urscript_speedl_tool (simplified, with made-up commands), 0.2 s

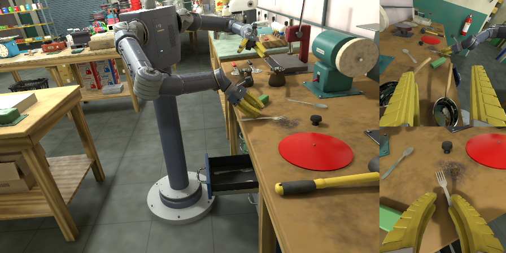R 251 526 1067, 72 64 -28, -47 15 -87, 29. L 307 354 1468, -12 30 -95, -95 -32 2, 110. Camera 885, -6 46 88, 99 12 0

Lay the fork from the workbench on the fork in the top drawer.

right: speedl(in_tool([-0.092, 0.058, -0.111, 0.00, 0.00, 0.00]), a=5)
right: rq_move(188)
left: speedl(in_tool([0.000, 0.000, 0.000, 0.00, 0.00, 0.00]), a=5)
left: rq_move(0)
